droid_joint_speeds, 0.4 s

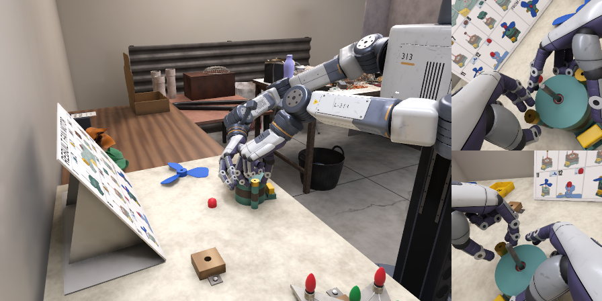R joints 47 49 -59 91 104 -35 18, 581 -112 63, -20 77 -60, 97 25 0, 96, tips 15 -11 123, 23 103 125, 7 105 125, -10 40 66, -21 39 59. L joints 82 15 -92 91 49 -68 64, 589 -59 82, 0 1 -100, -94 33 0, 28, tips 15 -25 124, 24 -69 125, 6 -68 126, -10 -40 66, -21 -39 60. Torso joints 665. Base. Camera 942 578 462, -36 -85 -38, -92 40 -2

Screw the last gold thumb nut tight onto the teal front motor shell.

[0.00, 0.01, 0.01, 0.00, 0.02, -0.02, -0.01, 0.00, 0.000, 0.000, 0.000, 0.000, 0.000, 0.000, 0.000, 0.000, 0.000, 0.000, -0.002, -0.001, 0.000, 0.000, 0.000, 0.01, 0.00, 0.01, 0.00, 0.01, -0.01, -0.01, 0.59, -0.002, 0.021, -0.001, 0.001, -0.021, 0.000, 0.000, -0.023, 0.000, 0.000, 0.000, 0.000, 0.000, 0.000, 0.000, 0.000, 0.000, 0.000, 0.000]
